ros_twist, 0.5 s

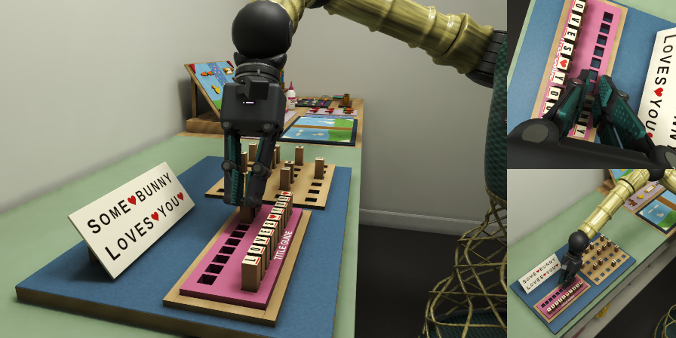R 797 217 849, 17 39 -90, 91 -42 -1, 15. Camera 866 703 1036, -16 -94 -30, -99 16 1

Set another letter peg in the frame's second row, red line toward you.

twist: {linear: {x: 0.000, y: -0.001, z: 0.010}, angular: {x: 0.00, y: 0.00, z: 0.00}}
gripper: {position: 0.008}
